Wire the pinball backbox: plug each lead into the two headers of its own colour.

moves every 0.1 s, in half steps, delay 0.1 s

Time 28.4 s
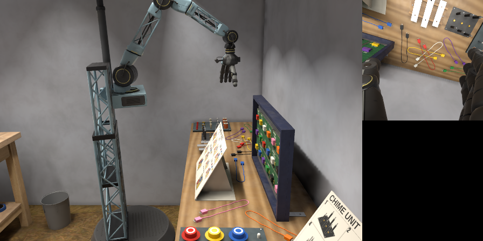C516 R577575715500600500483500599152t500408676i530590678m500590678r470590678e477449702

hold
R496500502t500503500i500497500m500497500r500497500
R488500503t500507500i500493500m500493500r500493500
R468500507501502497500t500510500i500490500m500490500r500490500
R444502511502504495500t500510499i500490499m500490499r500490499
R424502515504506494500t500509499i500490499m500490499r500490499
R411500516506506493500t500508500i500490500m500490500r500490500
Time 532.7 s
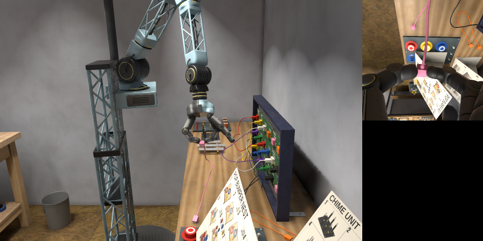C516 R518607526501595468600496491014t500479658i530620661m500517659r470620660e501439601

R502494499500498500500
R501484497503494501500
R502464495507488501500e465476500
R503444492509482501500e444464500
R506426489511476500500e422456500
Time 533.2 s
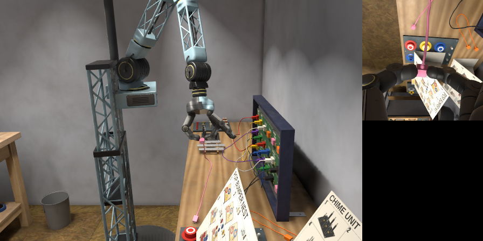C516 R518600525503596472600497499014t500479658i530621660m500517659r470621660e494435601

R504416490513472501500e410456499
R503408488519472503500e412462498
R505406487521472504500e422470496
R505408485525470507500
R505414487525470507500
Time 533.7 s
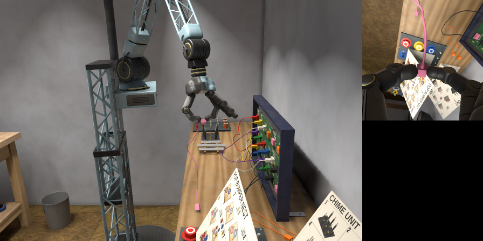C516 R519578523505599488597498523014t500479658i530621660m500517659r470621660e475426601

R504440490520470507500
R503470492510470504500
R503512497501470502500
R504542498493472499500
R510562504490472496500
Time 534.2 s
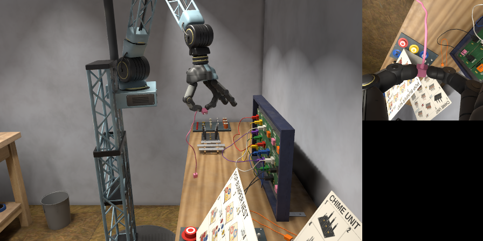C516 R519574521504600495588499548014t500480658i530621660m500517659r470621659e472427597

R521562509489472494500
R542558517491472493500
R565550525491470493500
R583544532491470495500
R590540534491470495500
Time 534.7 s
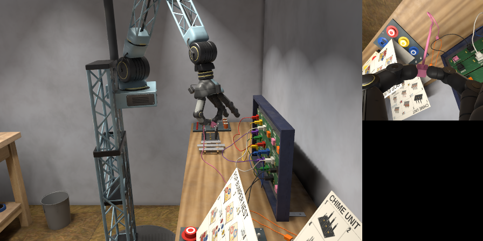C516 R532588526511599489573500569014t500480658i530621660m500517659r470621659e479431592

R590542534492472492500
R586546533492470492500
R569558525492470490500
R553570517490472487500
R530582509490472482500
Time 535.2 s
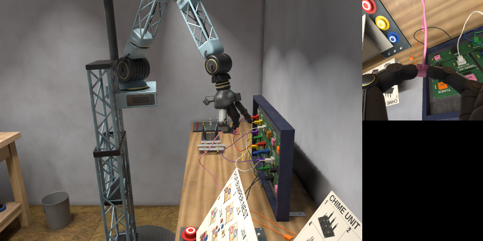C516 R551602532521597486553501585014t500480658i530621660m500517659r470621659e489438585

R512588503490474482500
R502594499492474482500
R502600499494472485500
R499606498495470489500
R502608499497470493500e488596388
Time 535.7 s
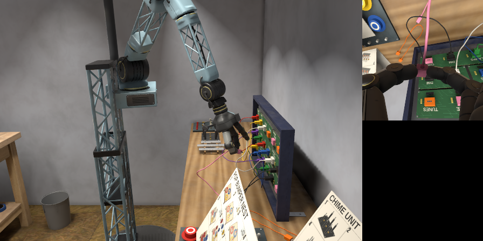C516 R554626533535593486531502595014t500480658i530621660m500517659r470621659e488455560

R501608497500472496500
R501608497501472497500
R506604498499472498500
R510600498498474496500
R523590497499482498500
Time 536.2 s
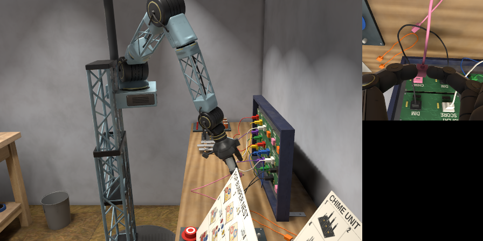C516 R556653533540592495506503600014t500480658i530621660m500517659r470621659e488481539

R537578495499490498500
R553558497500494500500
R559542495
R562524491
R560512492
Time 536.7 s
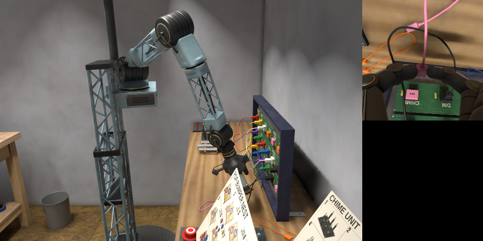C516 R568667531540592498501502600014t500480658i530621660m500517659r470621659e497496536

R555500487
R548494486
R539492484
R531492487
R521494489
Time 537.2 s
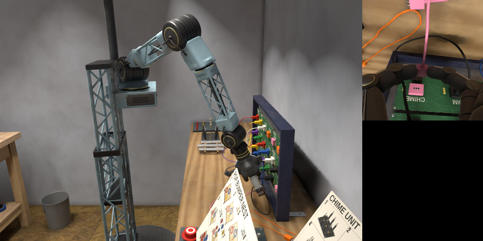C516 R579666528540592498501502600014t500480658i530621660m500517659r470621659e502498538

R515496494499500498500
hold
hold
hold
R506494500499500503500
R513488499
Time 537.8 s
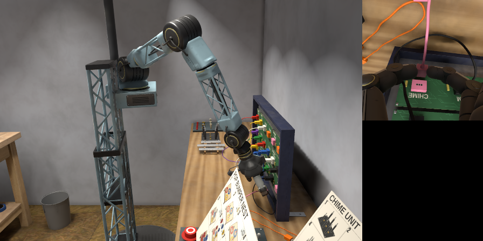C516 R581665527540591497501503600014t500480658i530621660m500517659r470621659e503498539

R517484499500500504500
R517490499
R518494501
R517498499
R514500498
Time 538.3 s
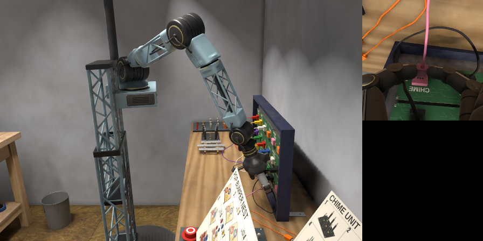C516 R585663526539592497501503600014t500480658i530621660m500517659r470621659e506497542

R513500499
R509500501
R509500501
R511502500
R513502499
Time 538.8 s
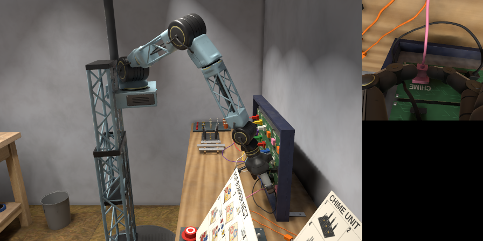C516 R587663526539592497501503600013t500480658i530621660m500517659r470621659e507498542

R511502500
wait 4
Rt500508496i500501499m500488494
Rt500517491i500496503m500475485r500494505
Rt500524485i500492506m500466475r500492506
hold
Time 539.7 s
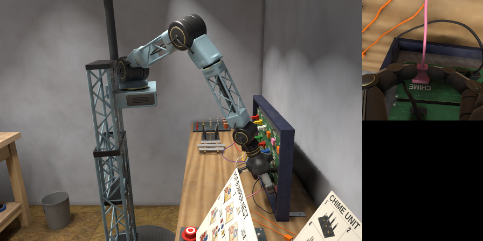C516 R588663526539592497501502600013t500480658i530619661m500517659r470619661e507498542

Ri500492506m500465475r500492506
Ri500492505
R507500501500502500500i500492505r500492506
Ri500492505m500465474
Rt500524484i500492505
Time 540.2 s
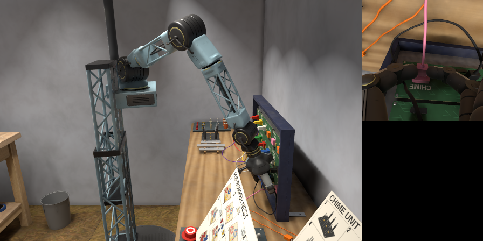C516 R588663526539592498501502600013t500480658i530608669m500516660r470617663e506498541

Ri500492505r500492506
Ri500509494r500507495
Ri500520485r500515487
Rr500516485
Ri500515488r500510490
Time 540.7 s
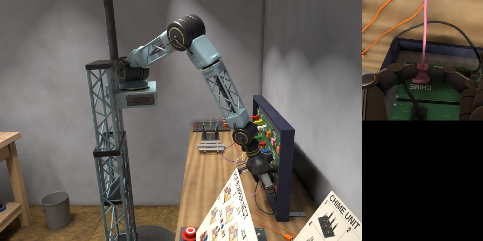C516 R588663526539592498501502600013t500481658i530616664m500517660r470625657e507498541

Ri500507494r500501499
Rr500496504
Rr500495505
hold
hold
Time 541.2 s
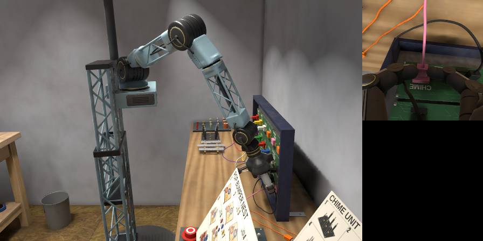C516 R588663526539592498502502600013t500481658i530626655m500517660r470626655e507498542

hold
R511502500
R513502501
R515502500
R518502501
R520504500
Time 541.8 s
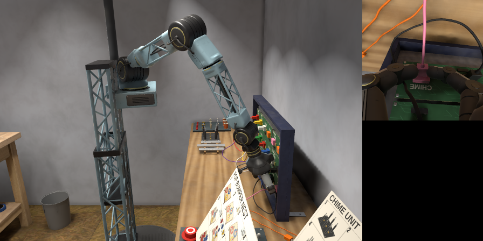C516 R589663526539592498502502600013t500481658i530626655m500517659r470626655e507499542

R520504500
R520504500
R520502500
hold
hold
R508502499t500497501i500499501m500504501r500498501
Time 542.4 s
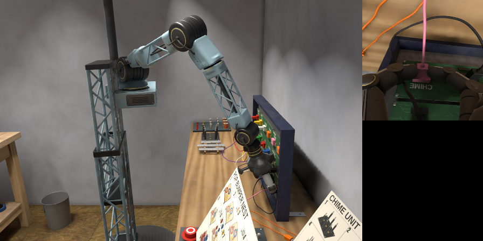C516 R590663526539592498502502600013t500481658i530626655m500517659r470626655e508499542

R499500498498500501500t500492501m500508501
R499500498t500489500m500512500r500499501
R498502501t500489500i500499501m500511500
R493502499501500502500t500493500m500504500
R482502499t500496500m500499500
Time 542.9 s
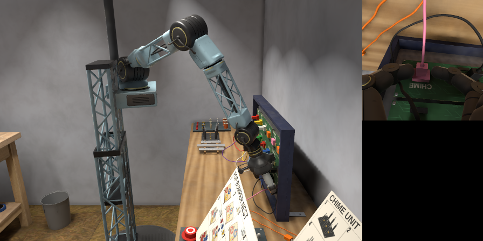C516 R590663526538592497502502600034t500471658i530625656m500528660r470625656e508499543

R463504500
R443508504t500500501
R427506507t500503500
R413504511
R405494512t500503500
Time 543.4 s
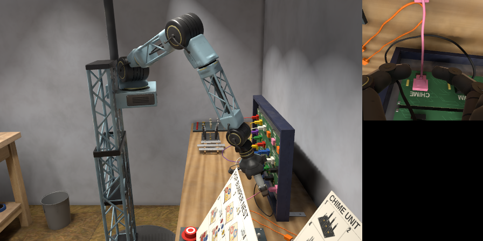C516 R577664527538592497502502600033t500470658i530625657m500526660r470625657e501495539

R401484513t500502500e436466477
R407464515
R412448518
R424440521
R436444518
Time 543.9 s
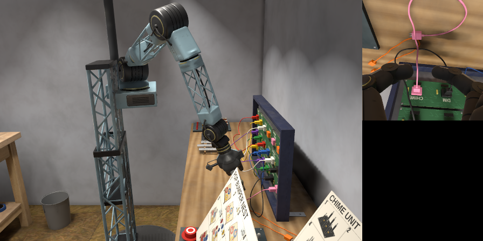C516 R554656531538592497502502600030t500472658i530625657m500526660r470625657e485483536

R455460512
R474476506
R491492504
hold
hold
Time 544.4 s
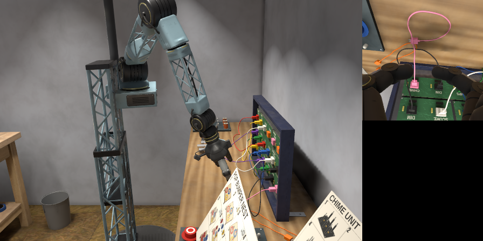C516 R545649533538592497502502600030t500472658i530625657m500526660r470625657e480476538

R500500500
hold
hold
hold
hold
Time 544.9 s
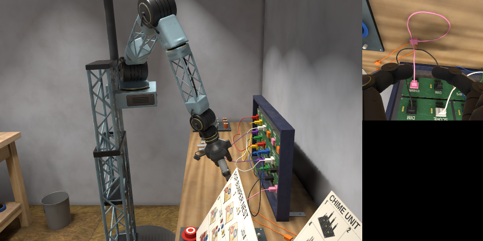C516 R545649533538592497502502600030t500472658i530625657m500526660r470625657e480476538

hold
hold
hold
hold
hold
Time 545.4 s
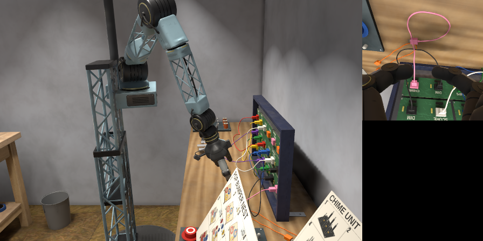C516 R545649533538592497502502600030t500472658i530625657m500526660r470625657e480476538

hold
hold
hold
R499508503500504500500
R497520508500508500500
R494544516502514499500
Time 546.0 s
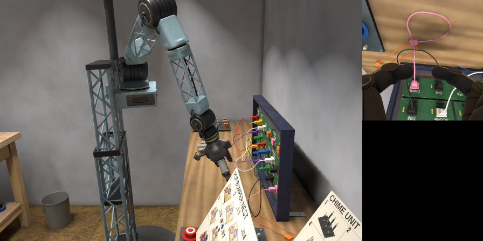C516 R545651534538592497505502600030t500472658i530625657m500526660r470625657e481477538

R490566524503520497500
R486580530503526497500e536570478
R487584531503528497500e539576479
R497576534503528497500e542572487
R508566536503530497500e546566496
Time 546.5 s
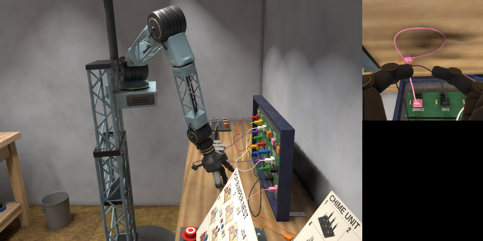C516 R543669540539591491526498597030t500472658i530625657m500526660r470625657e490494533

R521554539501530497500e549558503
R525548539501528497500e555554512
R529542538503526497500e551550513
R527540534503524497500e544548512
R525534522501518497500e532542508
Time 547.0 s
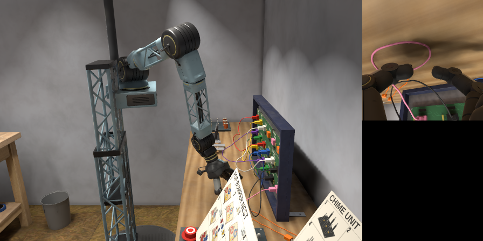C516 R549682550539591484549495587030t500472658i530625657m500526660r470625657e502508535

R522530510499512498500e521534504
R515524500e511526500
R511518495e506518500
R507512495e504512500
R505508496
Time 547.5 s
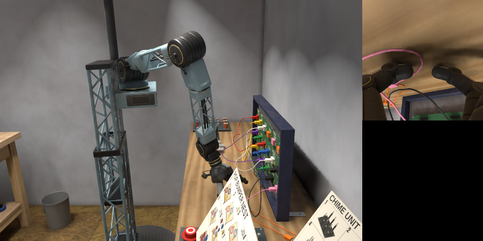C516 R553688550539590481553495584030t500472658i530625657m500526660r470625657e506514535

hold
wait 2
Rt500501500m500499500
Rt500504500m500496500
R500502500
Rt500504500m500496501
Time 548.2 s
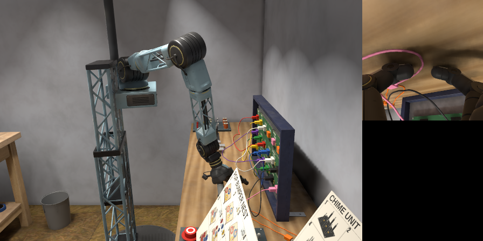C516 R553688550539590481553495585025t500474658i530625657m500523660r470625657e506515535

Rt500504500m500496501
Rm500495500
Rt500503500m500495500
Rt500504500m500495500
Rm500495500
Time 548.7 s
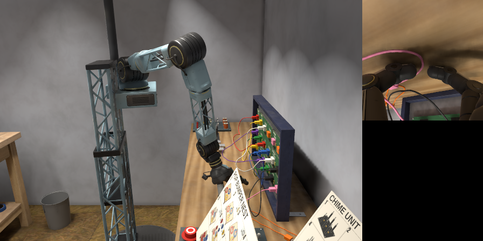C516 R553688550539590481553495585015t500479658i530625657m500517660r470625657e506515535

Rt500504500m500495500
Rt500504500m500495500
Rt500504500m500495500
Rt500505500m500495500
Rt500505499m500495499
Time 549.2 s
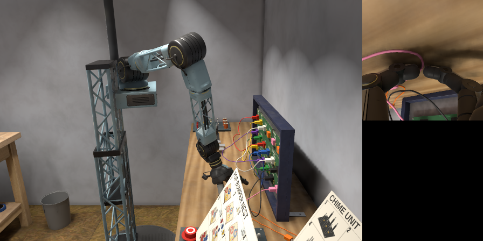C516 R553688550539590481553495585002t500484659i530625657m500510660r470625657e506515535

Rt500505499m500497500
Rt500505499
Rt500505500m500496500
Rm500495500
Rt500505499
Rt500506499
hold
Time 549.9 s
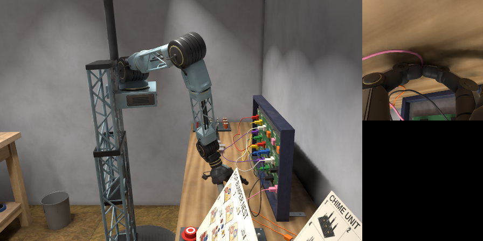C516 R553688550539590481553495585000t500490660i530625657m500508663r470625657e506515535

Rt500502498m500496497
Rt500504496i500496504m500492495r500496504
Ri500493506r500493506
Rt500504497i500493506r500493506
R500498500i500493506r500493506
R499494498i500492506r500493505
R496488502
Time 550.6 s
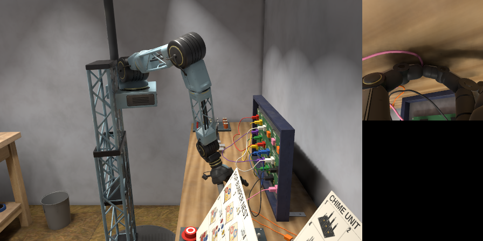C516 R553688550539590482553494585000t500489659i530621661m500507662r470617664e505514535

R493486505i500494505r500497502
R487486510i500493505r500496502
R485488511m500493497r500496502
R488492507i500501499r500497502
hold
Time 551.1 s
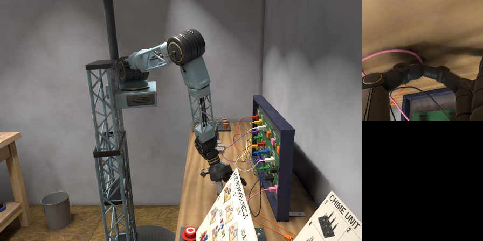C516 R550684552539590482553495585000t500489659i530607671m500507662r470609669e505511536

Rr500501499
Ri500507495
R501500502r500501499
R495500504500498500500
R489498509500494500500
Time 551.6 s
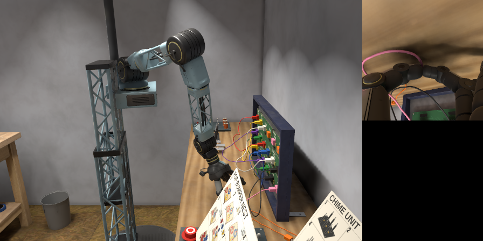C516 R550684552539590481553495585000t500489659i530615665m500507662r470610668e505511536

R473498518500488500500
R460498528500482500500e469504478
R450498536500478500500
R446498538500474500500
R445500540500474500500
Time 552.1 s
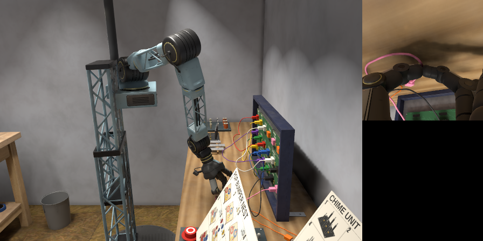C516 R541684558541590487541495591000t500489659i530616664m500507662r470610668e499512532

R445502540500474500500
R446504538502476499500m500493496e473514481
R451504534502478499500i500499500r500499501e470514480
R465504526500484500500i500499501r500497502e479512485
R480504515500490500500i500499501e491508493
